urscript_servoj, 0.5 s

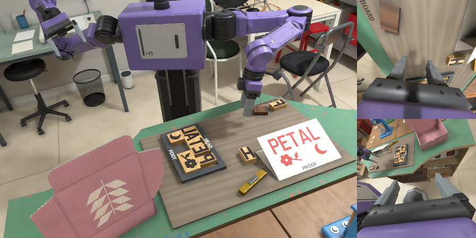R joints 153 119 83 142 -16 -115 -131, 294 -298 319, 50 55 -67, 58 -78 -22, 94. L joints 92 104 88 140 -59 -93 -19, 346 331 87, 14 -16 -98, 98 15 12, 52. Torso joints 726. Base. Camera 1216 276 738, -77 -17 -62, -15 98 -10
servoj([2.6648, 2.0845, 1.4536, 2.4706, -0.2853, -2.0106, -2.2865]) # right
rq_move(0) # right
servoj([1.5991, 1.8225, 1.5416, 2.4402, -1.0383, -1.6293, -0.3266]) # left
rq_move(113) # left
set_torso([0.726])
set_base([0.000, 0.000, 0.0000])

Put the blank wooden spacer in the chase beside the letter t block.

servoj([2.6644, 2.0869, 1.4524, 2.4721, -0.2879, -2.0106, -2.2877]) # right
servoj([1.5689, 2.1629, 1.4403, 2.3525, -0.7861, -1.6673, -0.8829]) # left
set_base([0.000, 0.000, -0.0003])
